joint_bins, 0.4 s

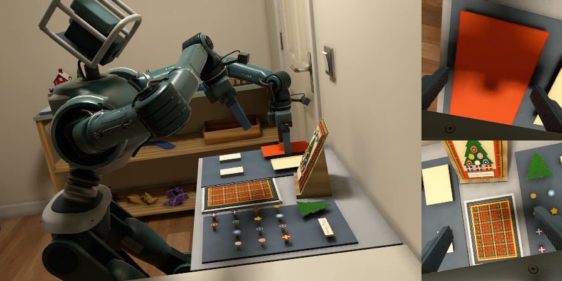R joints 110 46 -80 122 -89 95 -107, 422 -144 221, 41 4 -91, 6 -100 -2, 110. L joints 100 27 -111 74 -76 77 -136, 556 163 29, -1 0 -100, 0 -100 0, 110. Torso joints 289. Base. Camera 388 -1293 535, -5 95 -30, 99 0 -15

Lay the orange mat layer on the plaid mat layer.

128 128 128 128 128 128 128 255 126 128 128 128 127 126 128 255 128 128 128 128
